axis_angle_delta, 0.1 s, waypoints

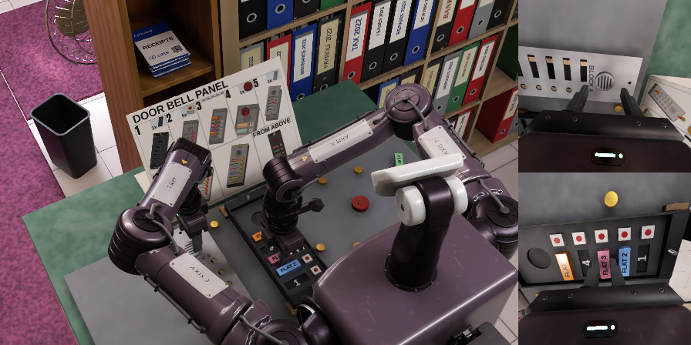R 438 -27 49, 0 0 -100, -100 3 0, 19. L 569 139 92, 0 0 -100, 100 -3 0, 60. Base. Camera -306 503 1441, 54 -34 -77, -54 -84 0

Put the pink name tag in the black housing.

right position: -0.1 -0.1 0.0; rotation: -0.29 0.40 0.87 0.5; gripper: 0.0
left position: 0.0 0.1 0.1; rotation: 0.82 -0.51 0.25 0.3
base: 0.0 0.0 0.0
